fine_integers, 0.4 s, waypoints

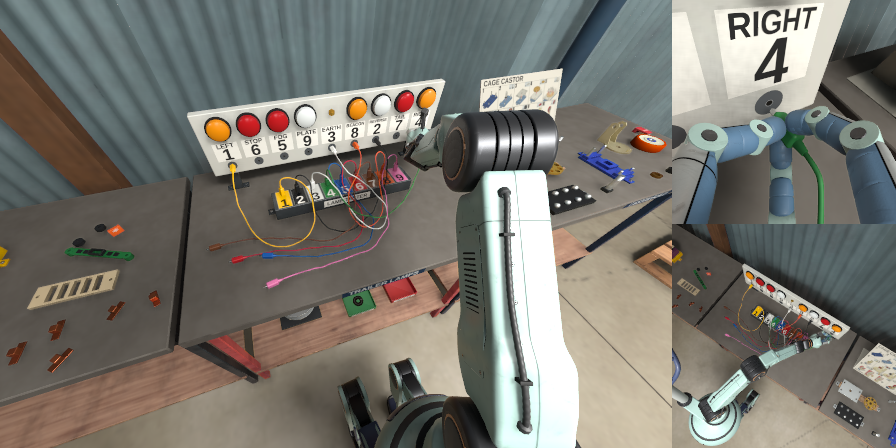R 713 -348 117, 78 -54 -32, -63 -69 -36, 5, tips 0 -7 143, 11 3 145, -12 4 145. Base. Head -18 50. Camera 54 186 567, 61 -20 -76, -31 -95 0
71318,-34769,11721,21534,-11711,17565,500,0,-716,14320,1138,339,14481,-1186,383,14465,0,0,0,-3187,8667

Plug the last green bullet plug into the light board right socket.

72496,-34766,11829,21525,-11708,17580,1652,0,498,13602,-2159,-760,11982,2013,-616,12069,-9,1,-3,-3174,8660
